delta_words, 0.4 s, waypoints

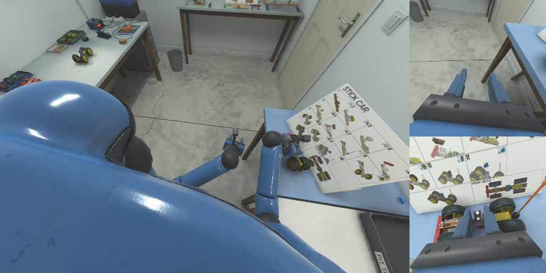R 453 610 283, 81 58 8, 10 -1 -99, 28. L 173 658 366, 32 58 75, 92 0 -39, 49. Base. Camera 1477, 0 86 51, 100 0 0

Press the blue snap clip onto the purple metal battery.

R right 7 up 34 near 2 tipaway 1 cw 2 open 20 B500500500
